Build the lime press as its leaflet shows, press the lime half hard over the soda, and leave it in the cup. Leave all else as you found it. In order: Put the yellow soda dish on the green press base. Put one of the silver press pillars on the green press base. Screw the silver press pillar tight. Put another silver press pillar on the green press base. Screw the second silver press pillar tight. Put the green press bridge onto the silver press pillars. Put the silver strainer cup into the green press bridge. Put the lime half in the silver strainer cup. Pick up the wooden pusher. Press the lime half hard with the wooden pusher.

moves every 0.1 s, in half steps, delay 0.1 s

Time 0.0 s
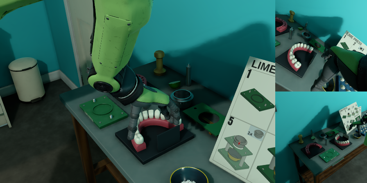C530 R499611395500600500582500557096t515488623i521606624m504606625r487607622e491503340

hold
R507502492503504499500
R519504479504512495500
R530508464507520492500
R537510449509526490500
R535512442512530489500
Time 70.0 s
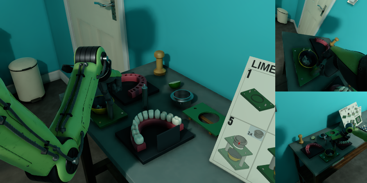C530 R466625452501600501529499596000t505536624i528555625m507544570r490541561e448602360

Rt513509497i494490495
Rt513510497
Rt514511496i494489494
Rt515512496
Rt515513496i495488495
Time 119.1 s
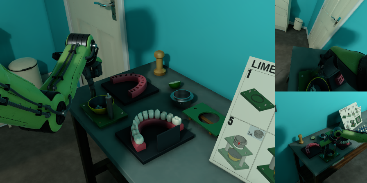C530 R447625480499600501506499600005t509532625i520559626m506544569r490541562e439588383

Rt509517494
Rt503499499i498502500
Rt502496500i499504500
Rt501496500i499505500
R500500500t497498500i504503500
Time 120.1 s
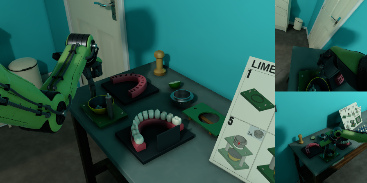C530 R447625479499600501506499600007t502531625i528561626m506544569r490541562e439588383

Rt512514498i493485495
Rt513509498i494489496
hold
Rt512509498i494489496
Rt512511497i495489495
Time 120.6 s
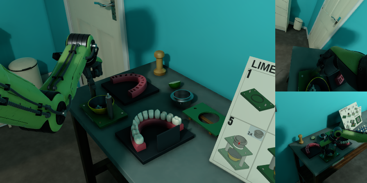C530 R447625480499600501506499600000t506535625i526556626m506544569r490541562e439588383

Rt512512496i495488494
Rt512514495i495487494
hold
Rt511516495i497486495
hold
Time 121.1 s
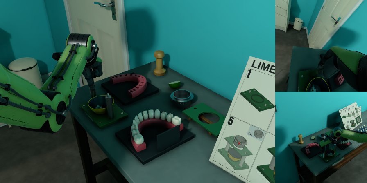C530 R447626480499600501506499600005t511532625i518559626m506544569r490541562e439588383

Rt504500499i498501500
Rt502497499i499503500
Rt501496499i499505500
Rt498497500i501503500
Rt493499500i507501500
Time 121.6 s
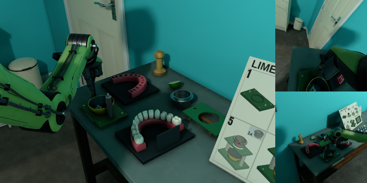C530 R447625479499600501506499600010t515528624i515563626m507544569r490541562e439588383

Rt488503500i512497500
Rt487507500i512494500
Rt493508500i507493499
Rt502511500i499490498
Rt510514498i494486496
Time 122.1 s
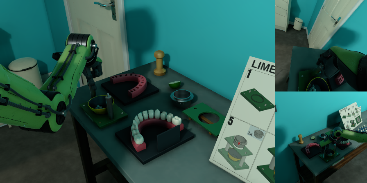C530 R447625479499600501506499600005t501532625i529559626m506544569r490541562e439588383

Rt512514497i493485495
Rt513509499i495489497
Rt513509499i495489496
Rt512510498i494489495
Rt512511496i494488494
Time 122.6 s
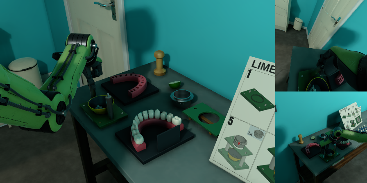C530 R447625480499600501506499600000t506535625i526556626m506544569r490541562e439588383

Rt512513495i494487494
Rt512514495
Ri497486495
Rt510517495
hold
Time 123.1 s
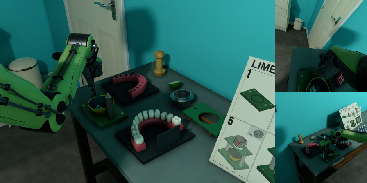C530 R447625480499600501506499600006t512531625i518560626m506544569r490541562e439588383

Rt503499499i499502500
Rt502496499i499505500
Rt500496499
Rt494498500i504503500
R500500500t488502500i510499500
